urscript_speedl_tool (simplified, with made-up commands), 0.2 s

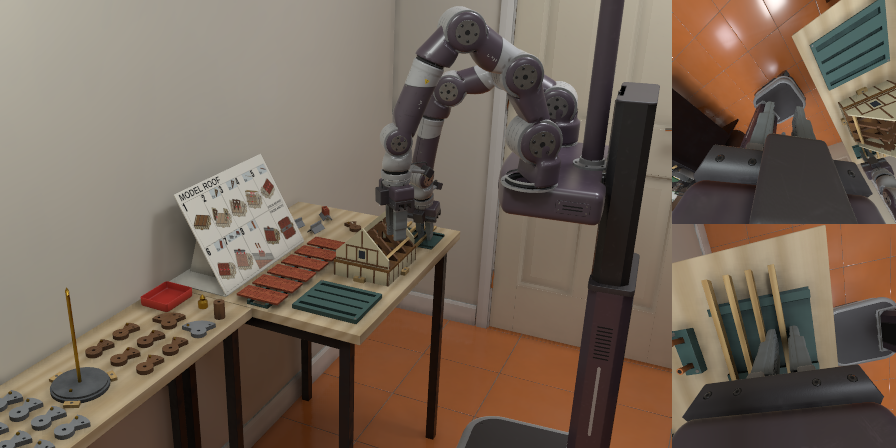R 281 927 2221, 14 95 28, 89 0 -46, 18. L 142 689 1665, 3 100 0, -35 1 94, 28. Base. Camera 948, 0 37 93, 100 0 0

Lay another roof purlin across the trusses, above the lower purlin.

right: speedl(in_tool([0.000, 0.000, 0.000, 0.01, 0.01, -0.04]), a=5)
right: rq_move(255)
left: speedl(in_tool([0.000, 0.000, 0.000, 0.00, 0.00, 0.00]), a=5)
left: rq_move(178)
set_base([0.000, 0.000, 0.00])
